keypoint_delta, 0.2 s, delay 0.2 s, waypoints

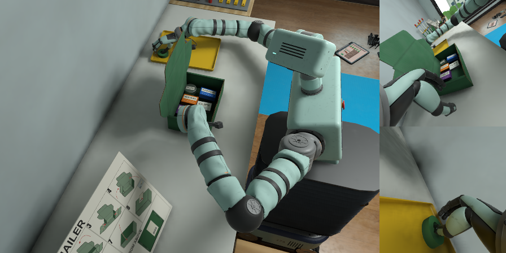R -135 986 1176, -46 89 3, -85 -44 -29, 22, tips 13 23 105, 18 58 105, 4 58 105. L 24 870 647, 9 100 1, 16 0 -99, 40, tips 13 -13 104, 17 -66 105, 3 -66 105. Base. Camera 1812, 1 80 60, 100 -1 0

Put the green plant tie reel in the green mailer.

R491496506562511516544528514t501494500i500500500 L500500500499500505501499497t500500500i500500500m500500500 B501500500
